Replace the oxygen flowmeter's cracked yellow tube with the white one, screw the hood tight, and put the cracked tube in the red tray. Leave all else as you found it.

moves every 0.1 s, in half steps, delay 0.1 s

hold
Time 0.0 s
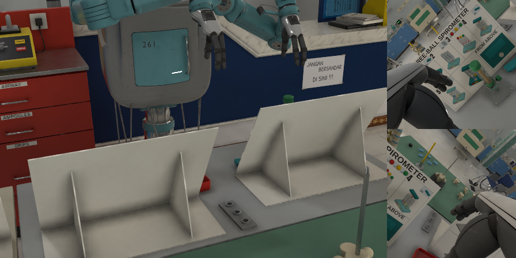C522 R510582579500600500528500404096t515488623i523606624m506606625e432549595 L578598644500600500472500596095t515512623i524395624m506394625e582596722

hold
Li501500500
Li502500500m501500500
Lm502500500
Li502500500
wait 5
Ri501500500
Ri502500500m501500500
Rm502500500
Rm502500500
hold
Ri501500500
hold
hold
B501505503
B502518510
B503533518
B505544524
B505546525
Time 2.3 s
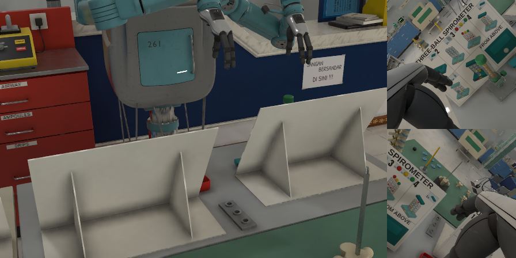C522 R520582582500600500531500405096t515488623i524605624m506606625e442549595 L585598648500600500469500595095t515512623i524395624m506394625e588596726

B504539521
B502524513
hold
hold
hold
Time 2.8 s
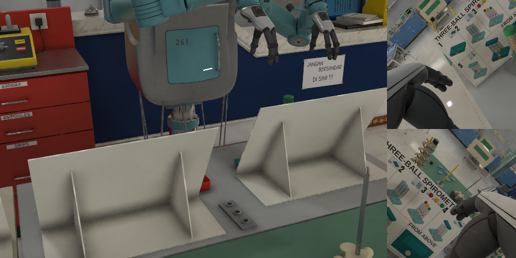C522 R546582590499600500537500407096t515488623i524605624m506606625e465549598 L607599660499600500463500593095t515512623i524395624m506394625e603596738

hold
hold
hold
hold
hold
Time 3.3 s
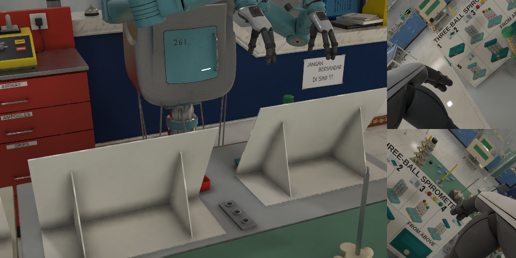C522 R544582589500600500537500407096t515488623i524605624m506606625e464549598 L605598660500600500463500593095t515512623i524395624m506394625e602596738

hold
E495499
E475497
E443492
E410488
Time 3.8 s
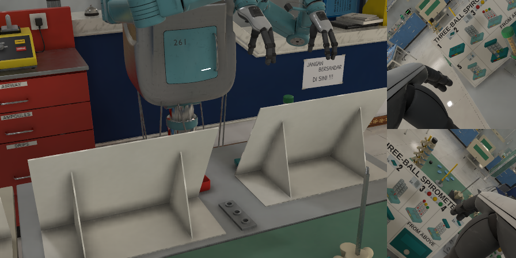C522 R544582589500600500537500407096t515488623i524605624m506606625e464549598 L605598660500600500463500593095t515512623i524395624m506394625e602596738

E385484
E375483
E382484
E405487
E441492
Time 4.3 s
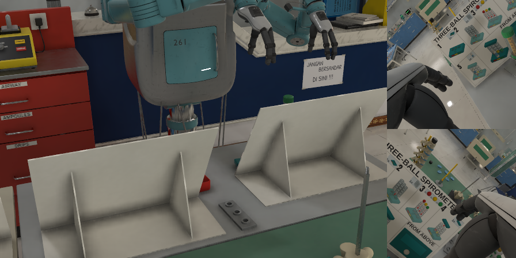C522 R544582589500600500536500407096t515488623i524605624m506606625e464549598 L605598660500600500463500593095t515512623i524395624m506394625e602596738

hold
hold
hold
hold
hold
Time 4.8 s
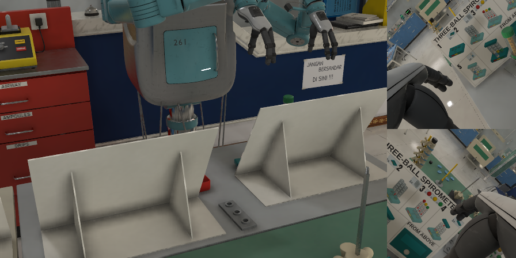C522 R544582589500600500537500407096t515488623i524605624m506606625e464549598 L605598660500600500463500593095t515512623i524395624m506394625e602596738

hold
L500482500
L500462500e524462498
L500446500e533440502
L500440500
L500446500
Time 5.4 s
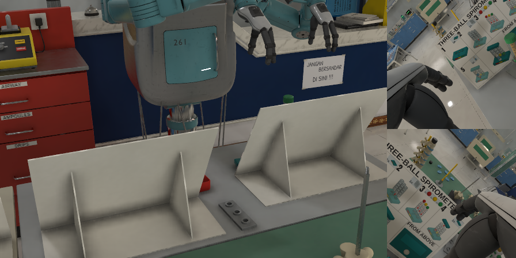C522 R544582589500600500537500407096t515488623i524605624m506606625e464549598 L605590660500600500463500593095t515512623i524395624m506394625e606589737

L500460500
L500480500
L500492500
hold
hold
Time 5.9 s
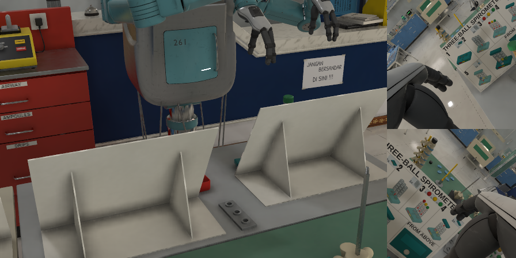C522 R544582589500600500537500407096t515488623i524605624m506606625e464549598 L605583660500600500463500593095t515512623i524395624m506394625e611581736

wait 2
L498502499502502501500
L497506497501506503500
L496510494502512505500e498510493
L495514492503518508500e499514487
L492516488505522508500e500514483
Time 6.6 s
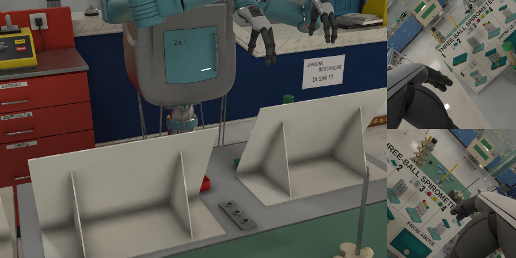C522 R544582589500600500537500407096t515488623i524605624m506606625e464549598 L604584659497600502469497595095t515512623i524395624m506394625e611582735

L487518482505528510500e502516479
L484520479505534510500e501518475
L481522476502538511500e501522470
L478522473501544513500e500522466
L473522468499548515500e500522460
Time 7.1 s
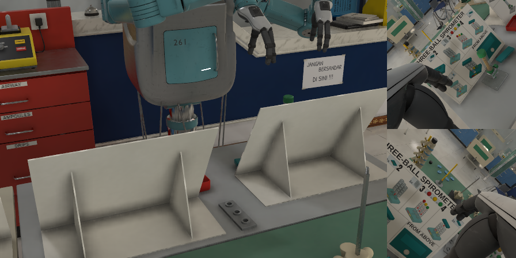C522 R544582589500600500537500407096t515488623i524605624m506606625e464549598 L600589654489599507499492600095t515512623i524395624m506394625e611586729

L467520462496552516500e501520453
L463520458494558517500e500518449
L460516453489562517500
L456514451485562516500
L452510447482564514500e499506435
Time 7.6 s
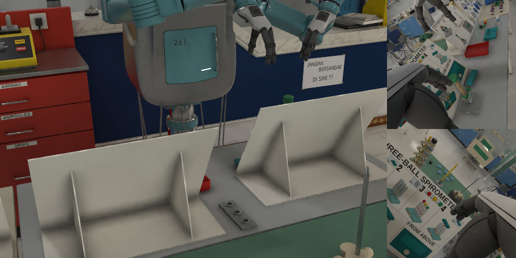C522 R544582589500600500537500407096t515488623i524605624m506606625e464549598 L591594643479597510549501587095t515512623i524395624m506394625e611590716

L449506444479564516500e500496432
L447502443477564515500e499490429
L446500445476562512500e496484426
L447500448475560510500e494478425
L448500450477558509500e492470424
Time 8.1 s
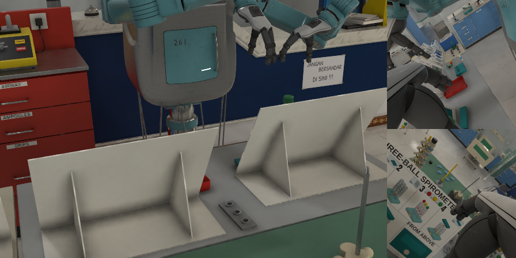C522 R544582589500600500537500407096t515488623i524605624m506606625e464549598 L577595628472596505587523544095t515512623i524395624m506394625e611589697

L451500454479558505500e491462424
L455498460481556499500e488456425
L460498465484554496500e487450429
L466496470488552493500e483444432
L476494474489548489500e481440437
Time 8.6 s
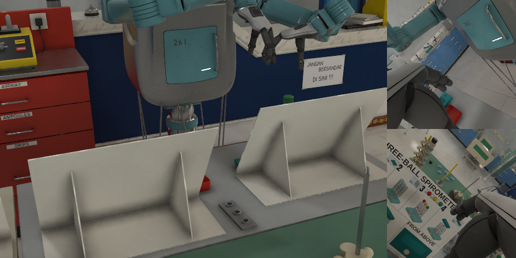C522 R544582589500600500536500407096t515488623i524605624m506606625e464549598 L566595618472596504596528496095t515512623i524395624m506394625e608579677

L485492477490544488500e480436445
L493488480490540488500e479434454
L498484482492536488500e479434460
L504482484494532487500e477434464
L510480485494528487500e477440470
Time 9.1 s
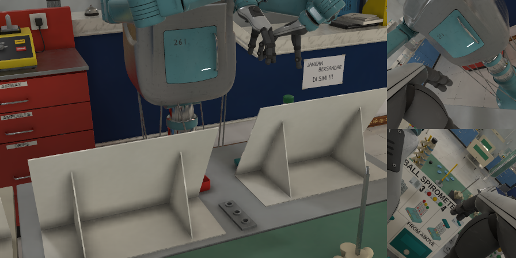C522 R544582589500600500536500407096t515488623i524605624m506606625e464549598 L563592612485599504588515455095t515512623i524395624m506394625e603562663

L514478486494524487500e478444474
L515478489494520489500e481450482
L517478489495516490500e483452489
L514478490497514490500e482460491
L513480494497510492500e488466493
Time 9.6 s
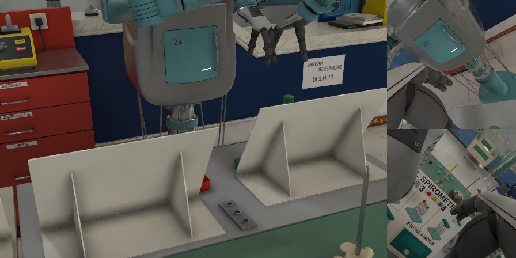C522 R544582589500600500537500407096t515488623i524605624m506606625e464549598 L567586608496600502578504438095t515512623i524395624m506394625e598548657

L510484495498508495500e489476494
L508488497498506495500e493482497
L505494498
hold
hold
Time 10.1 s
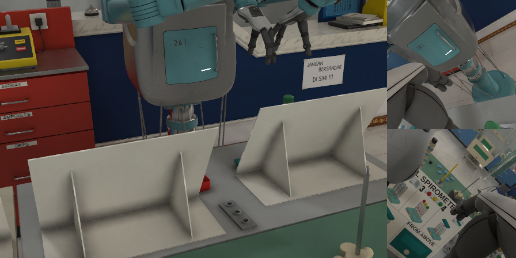C522 R544582589500600500537500407096t515488623i524605624m506606625e464549598 L569583607500600500575500434095t515512623i524395624m506394625e595542656

R498502499501500498500i500498501 L500504500i500502501
R485514499504500489500t500505501i500491501m500494500 L500520500t500496501i500508501m500505500
R470528499507502477500t500511501i500485501m500488500 L500540500
R451546499512504462500t500511501m500488500 L498566499m500505500
R441560499517504451500t500513500i500490499m500488500 L498582499t500495501m500505500
R432570500519504445500t500512500i500496500m500488500 L500588500t500494501i500501500m500502500e505538498
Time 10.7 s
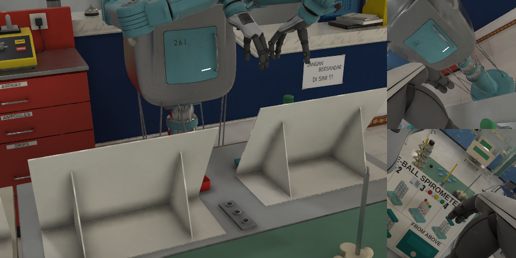C522 R541586589511599503536499407086t515495624i524594626m506598625e453557593 L570589607500600500575500434093t515509624i524402626m506398625e596546656

R427572500520504441500t500506500i500495500m500490500 L500582500t500484502i500507501m500507500e503532499
R425574501521504439500t500506500i500496500m500495500 L499564502t500499500i500501500m500501500
R426576502521504439500t500505500 L499546502t500491501i500504501m500506500
R433572502519504445500t501518499i499492500m500494499e361572573 L500522500t500506499i500496500m500499500
R441564503517504451500t500501500i500499500m500499500
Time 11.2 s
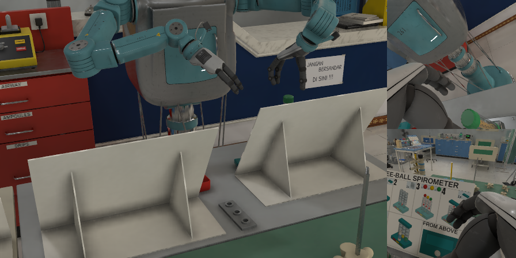C522 R524603589559579518531499405062t515508624i524585625m506585625e412584598 L569609607500600500575500434078t515499626i524406626m506404625e597555656

R456550504512502462500 Li500497499
R469536503510502474500 Lt500503499
R485518501506500485500
Rt500499500 Li500499500
hold
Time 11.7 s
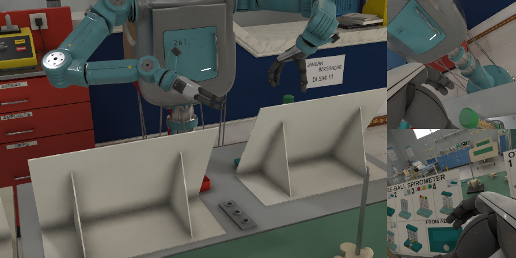C522 R512616590583550525529500404058t515511624i524583625m506583625e393594612 L569610607500600500575500434084t515503625i524403625m506403625e597555656

hold
L500514496t500494500i500506500m500506500
L498528493t500489500i500512500m500511500
L500536494t500488500m500512500
L501534498t500488500i500511500m500512500
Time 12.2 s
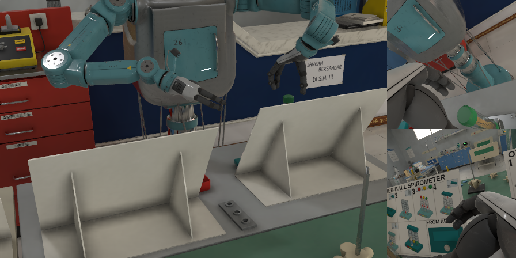C522 R512616590583550525529500404058t515510624i524583625m506583625e393594612 L569613606500600500575500434075t515499624i524408626m506408625e596557655

L500532500t500489500i500511500m501512500
L500528500t500489500i500512500m501512500
L500518500t500490500i500512500m500512500
Lt500491500i500513500m500512500
L500500500t500491500i500513500m500512500
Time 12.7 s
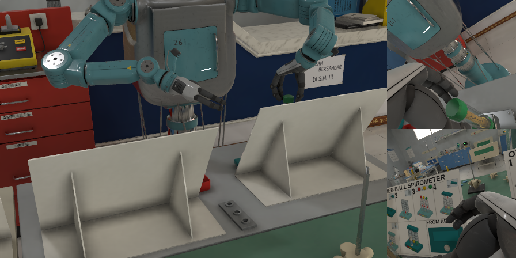C522 R512616590583550525529500404058t515510624i524583625m506583625e394594612 L569621606500600500575500434040t515482624i524426626m507427625e596561655

Lt500490500i500512500m500511500
Lt500489500i500501500m500500499
Lt500493498i499506498m499505497
Lt502476492i497514495m499513494
Lt504464483i496523491m499522490
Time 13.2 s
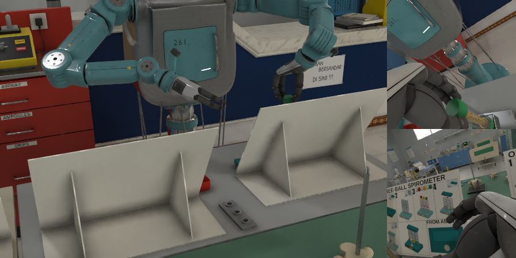C522 R512616590583550525529500404058t515510624i524583625m506583625e393594612 L569621606500600500575500434026t515475625i525434627m507434626e596561655

Lt505460481i496525490m499523489
Lt506458480i496526490m498524489
Lt506459480
L500500500500498500500
L500500500500494500500i493525489m506517491
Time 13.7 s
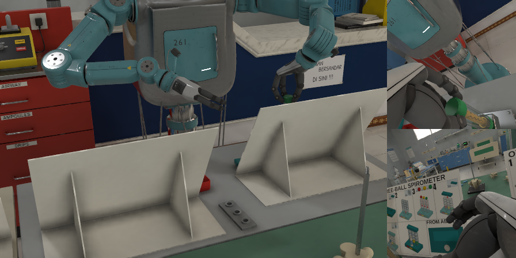C522 R513616590583550525529500404058t515510624i524583625m506583625e394594612 L569621606500600500575500434018t515472624i527436626m499440624e596561655

L500498500500486500500
L500498500500474500500e516494515
L503500503500464500500
L504500506500450500500t504461481m500518491
L504500506500436500500t505462482
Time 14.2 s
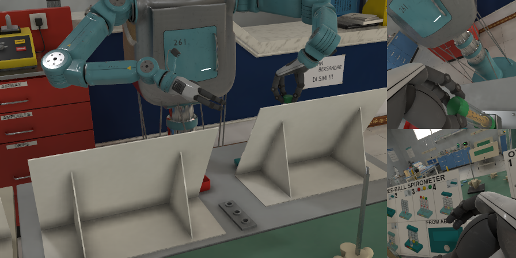C522 R512616590583550525529500404058t515510624i524583625m506583625e393593612 L569621606500600499587500451019t514472624i532439625m506437625e599561657

L503500503503414499500t508463483i488522490e552490565
L501500503503394499500t511464484
R500500500 L500498500500384500500t516465484i489520491
L501498496498386499500t519464484m497523490e543470583
L501498496498400499500e528456562
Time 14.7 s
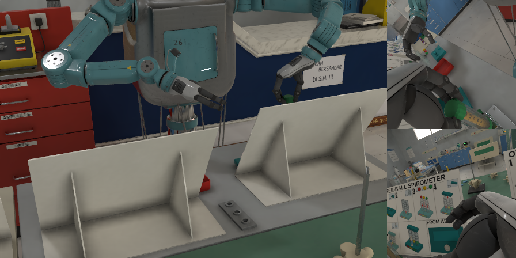C522 R513616590583550525529500404058t515510624i524583625m506583625e393594612 L569621606501600501594499533020t508472623i526438625m507435625e611559675

L502500501497418501500t514459481i495525489
L499500502499428502500t509458479i496528488m500520490
L496500505501430503500t505458479m501518491
L493502506502432501500t503458479i496529487m501516491e504486512
L491502507502436501500t503459480i491529487m500515492e503514508
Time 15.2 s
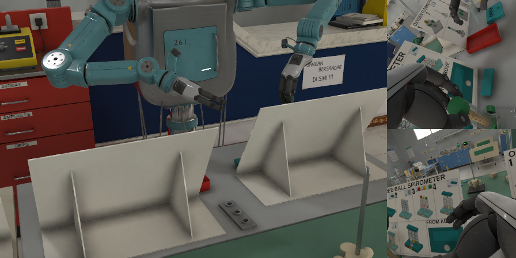C522 R513616590583550525529500404058t515510624i524583625m506583625e394594612 L571621605501600500549500587020t519474624i529436626m506440625e615550685

L491502507501430503500t504460481i491528487e503542503
L492502505499412502500e498548489
L493502502500396500500t504459480i495529487m501517491
L494500500499388502500
L494500498499386502500
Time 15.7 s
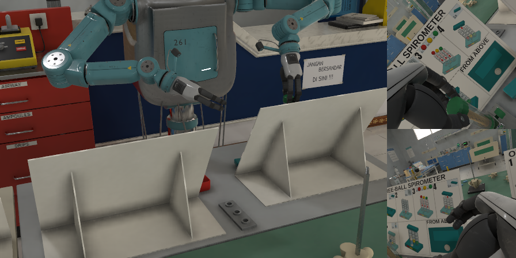C522 R513616590583550525529500404058t515510624i524583625m506583625e394594612 L570621606501600501475499597020t519473624i524435626m504440625e615557683

L493500497500386500500e448506405
L493500497500384500500e436502403
L495502496500384500500e432496410
L495502496500386500500t505458479i493528487e430474420
L496502494500386500500e425452427
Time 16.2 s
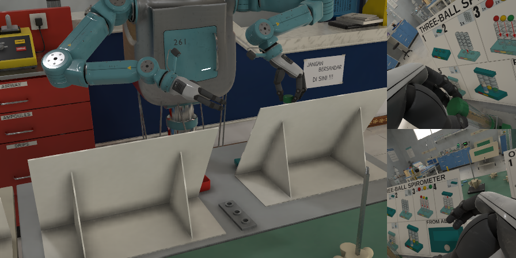C522 R513616591583550525529500404058t515510624i524583625m506583625e394594612 L570621607499600501404499529020t516474624i526436626m505439625e602559661

L498502495501384498500e424444437
L500502496501384498500e429452450
L500502496498394499500e441458465
L500502494498434499500
L502502494498474499500
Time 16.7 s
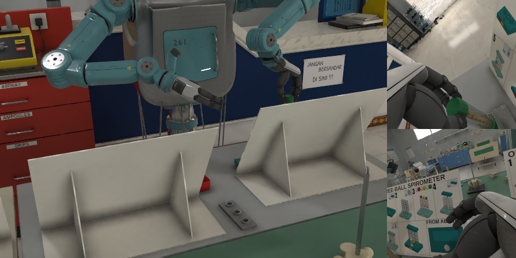C522 R512616590583550525529500404058t515510624i524583625m506583625e393594612 L569621607500600501422500438020t514473624i526436626m505438625e585547647

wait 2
Lt505469488i495521492m501514494
Lt501491498i498506499m500504499
Lt500501500i500499500m500499500
L502502494498502499500t500501500i500499500
L501502496t500501500i500498500m500498500
L503502497500504500500t501502500i500498500m500498500
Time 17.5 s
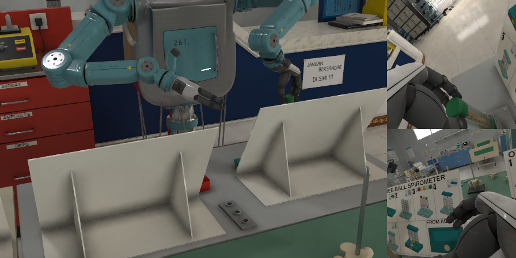C522 R512616590583550525529500404058t515510624i524583625m506583625e394594612 L569621606500600500425500434025t513475624i526434626m504436625e583546646

L503502497500506500500t501505500i499494499m500494500
L501502498500512500500t502510500i499490499m501487500
L500500500500528500500t501508500m502485499
L500500500500550500500t501505500i499494500m502491500e509478510
L500500500499578502500t500501500i499498500m501498500
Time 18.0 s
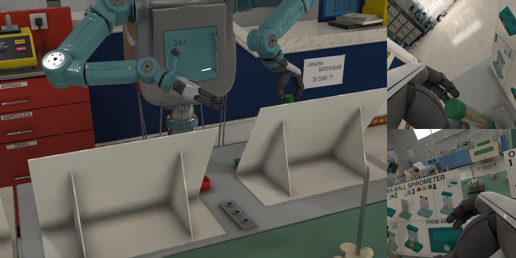C522 R513616590583550525529500404058t515510624i524583625m506583625e394594612 L569621606500600501418500443043t515483624i525425625m505424625e584546646

L500500500499600502500
L500500500500612500500e544466542
L500500500498614499500
L499500502500614500500
L499500502500614500500e576506576
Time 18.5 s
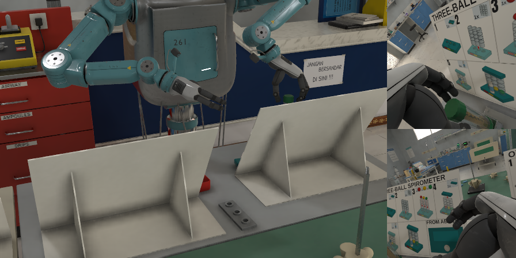C522 R512616590583550525529500404058t515510624i524583625m506583625e394593612 L569621606500600500404500527046t515484624i524423625m506422625e593538655

L500500500500614500500e584526590
L500500500499612502500e578536594
L502500501499610502500
L502498501500608500500
L503498499500588500500
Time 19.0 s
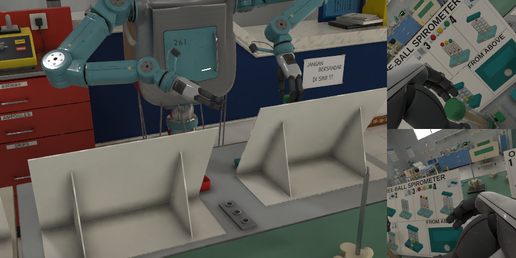C522 R513616590583550525529500404058t515510624i524583625m506583625e393594612 L569621606500600501463499593046t515484624i524423625m506422625e611542677

L501500496499566502500
L501502498499554502500
L503500499499552502500
L503498499500552500500e501498503
L501498496498552499500e509534504
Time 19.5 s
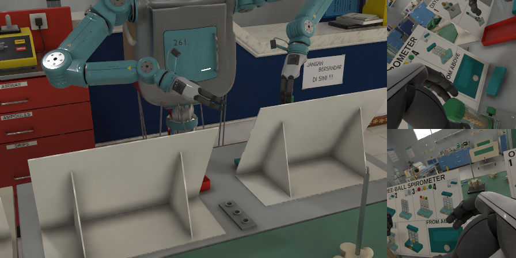C522 R512616590583550525529500404058t515510624i524583625m506583625e394594612 L569621607500600501531499595046t515484624i524423625m506422625e612538683

L500502500500552500500
L500502500500552500500
L500500500500558500500
L500500500500574500500
L500500500500592500500e481538450
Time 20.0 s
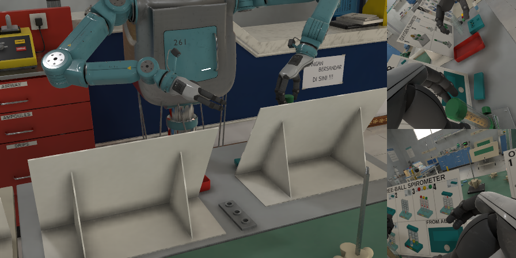C522 R512616590583550525529500404058t515510624i524583625m506583625e394594612 L570621606500600501574500567046t515484624i524423625m506422625e614548682

L500500500500604500500
L498500499498612499500
L497500501500614500500e441516413
L500500500500616500500
L500500500501616498500
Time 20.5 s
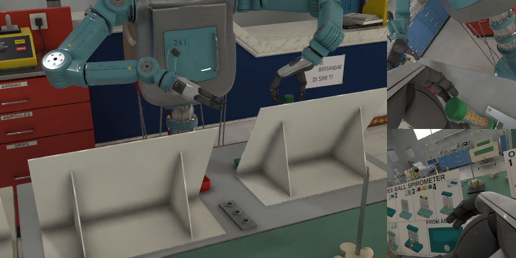C522 R513616590583550525529500404058t515510624i524583625m506583625e394594612 L569621606500600500600500491046t515484624i524423625m506422625e605557665

L500502500499616497500e423500426
L500502500499616497500
L503500499500612496500
L503500499500578496500
L503498499499534497500
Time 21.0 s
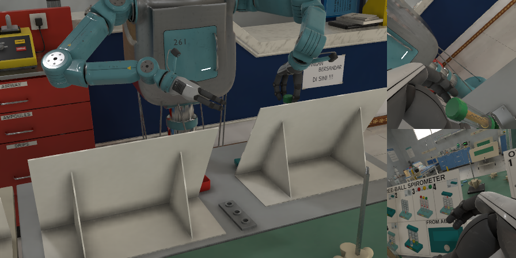C522 R512616590583550525529500404058t515510624i524583625m506583625e394593612 L569621606499600500534500406046t515484624i524423625m506422625e587558648

L502500501501508498500
Le495492496
hold
hold
hold
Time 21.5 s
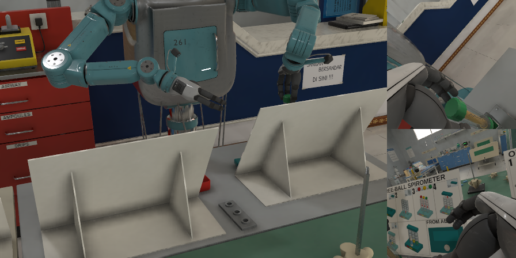C522 R512616590583550525529500404058t515510624i524583625m506583625e394594612 L569621606500600501520501402046t515484624i524423625m506422625e585556646

Lt500495500i500505500m500504500
L501498498t500490500i500510500m500510500
Lt500488500i500512500m500512500
Lt500489500i500507500m500511500
Lt500497500i500505500m500505500
Li499502499m500502499
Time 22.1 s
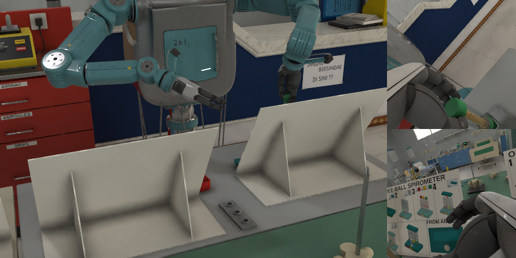C522 R512616590583550525529500404058t515510624i524583625m506583625e393594612 L569620606500600500520500402026t515474624i524433626m506432626e585556646

L500502500500496500500t501494498i499505499m500504498
L500502500500488500500t501487497i499507498m500506497
L500500500500470500500t501486496m500507497
L500500500500452500500t501485496i499509498m500509497
L500500500500426500500
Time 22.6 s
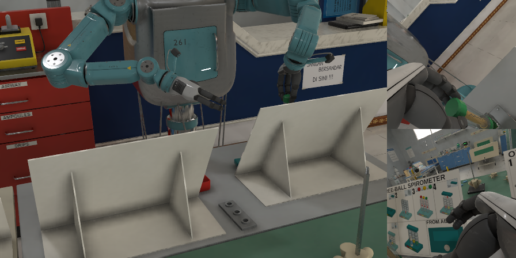C522 R512616590583550525529500404058t515510624i524583625m506583625e394594612 L569621606500600500530500405024t515473624i524434625m506433625e586557647

L500500500498406499500e555500542
L500500500498396499500t502486496
L501500498499394502500e569494567
L501500498499394502500
L501500498500394500500e563486582
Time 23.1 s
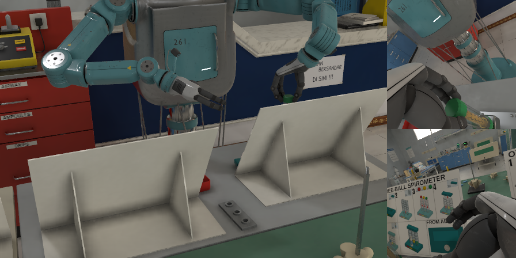C522 R512616590583550525529500404058t515510624i524583625m506583625e394593612 L569621606501600500590500456023t515473624i525435625m507434625e600557659

L501500498500394500500
L501500498499394502500e545476577
L500500500497400501500
L500500500498406499500
L501500498500418500500e508450531
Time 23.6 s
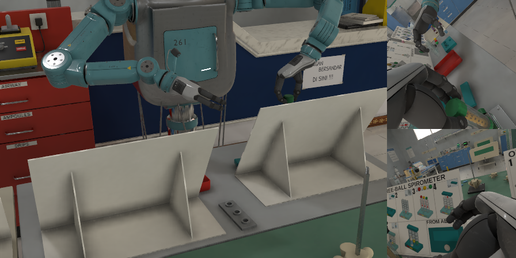C522 R513616590583550525529500404058t515510624i524583625m506583625e393594612 L569621606500600501592500539023t515474624i525435625m507434625e613552679

L501500498499432502500
L500500500499442502500e494458504
L500502500502444501500e499484504
Re503502499 L497502501502440501500t503485496m499507498e507518509
L498500499500434500500e511548511
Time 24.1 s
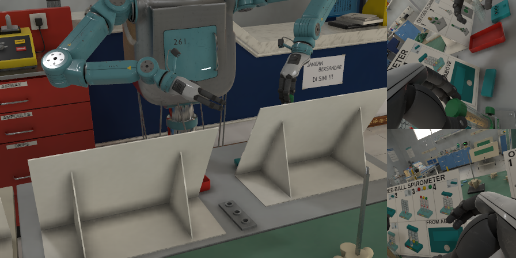C522 R512616590583550525529500404058t515510624i524583625m506583625e394593612 L569621606500600500545500589023t514474624i525435625m507434625e613542684

L501500498500428500500e508552501
L503500499500414500500
L501500498500402500500
L500502500500394500500e466512427
L500502500501392498500
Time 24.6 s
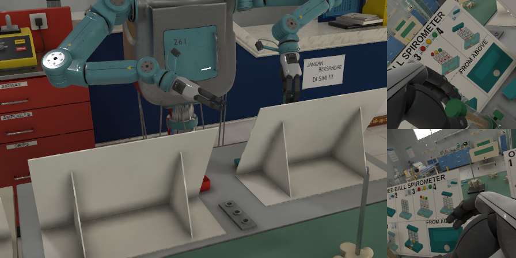C522 R512616590583550525529500404058t515510624i524583625m506583625e394593612 L569621606499600500477499597023t515474624i524436625m506434625e613551680

L500500500501392498500e444508410
L500500500501392498500e440502415
L500502500501392498500
L500502500503392499500e436500431
L500502500504392501500e432472438
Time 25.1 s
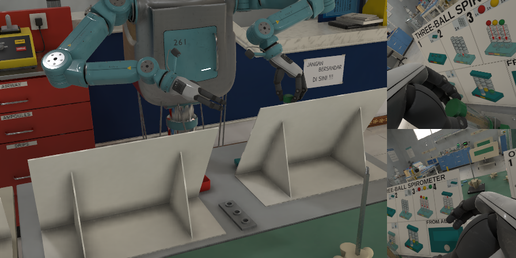C522 R512616590583550525529500404058t515510624i524583625m506583625e394594612 L569620606500600499407500537023t514474624i524436625m506434625e601553660

L500502500502392501500e431460446
L500502500502392501500e435464456
L500502500502394501500e443480463
L498502499502426501500
L498502499502468501500
